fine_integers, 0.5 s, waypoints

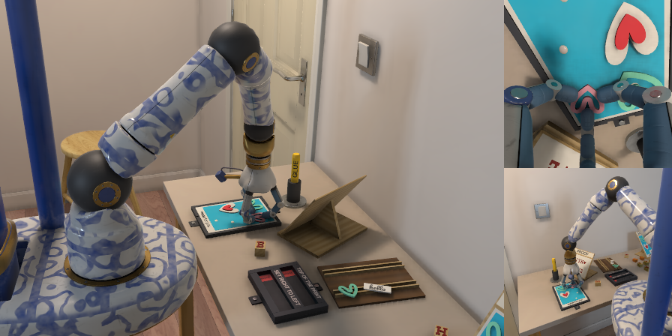R 401 297 11, 0 0 -100, 64 77 0, 26, tips 0 -22 132, 18 11 132, -18 10 133. Camera 160 -940 770, 16 88 -44, 99 -17 3
40115,29695,1066,-10741,-29499,-14,2625,0,-2197,13221,1767,1056,13237,-1842,972,13293

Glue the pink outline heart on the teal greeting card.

40121,29707,1040,-10739,-29506,-17,3492,0,-2451,13240,2214,1275,13245,-2287,1290,13300
